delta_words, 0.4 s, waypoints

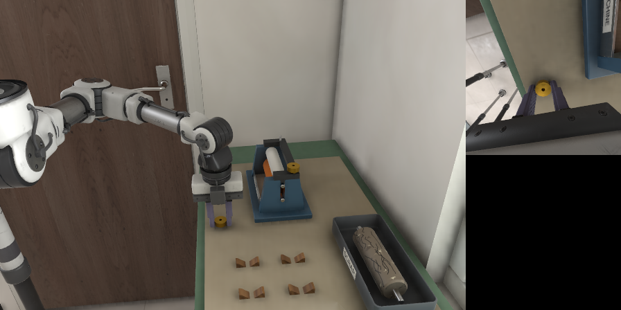R -57 554 699, 0 100 0, 100 0 5, 29. Base. Camera 583, -2 48 88, 100 5 0

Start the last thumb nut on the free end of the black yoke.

R up 6 ccw 4 close 11 B500500500
